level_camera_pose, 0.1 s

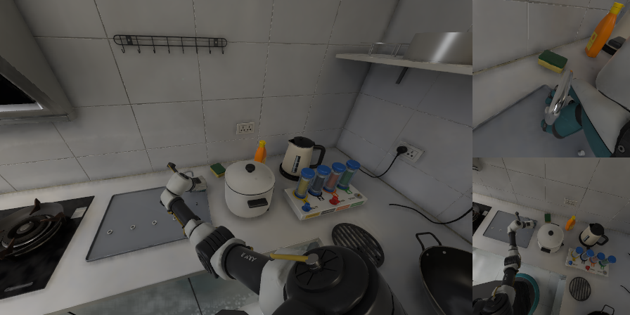R -199 636 611, -28 91 30, 73 0 68, 30, tips 15 24 125, 24 70 126, 6 69 126, -10 40 66, -21 39 59. Base. Head -45 34. Camera 1466, 1 58 81, 100 -2 0
R450659403472591530573500568030t500500500i500500500m500500500r500500500l500500500 B500500500 E500500

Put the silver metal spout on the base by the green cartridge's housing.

R450659403472591530573500568018t500506500i499492500m500494500
